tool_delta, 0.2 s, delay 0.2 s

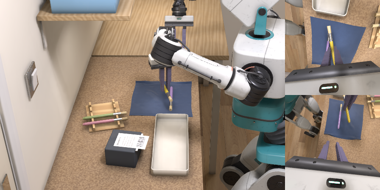R 130 1013 1928, -3 91 -42, -100 0 7, 28. L 58 1061 1706, -1 100 9, -97 1 -23, 13. Base. Camera 1133, -2 54 84, 100 4 0

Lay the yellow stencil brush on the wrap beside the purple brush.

R500500500 L499447532502500534496 B500500500
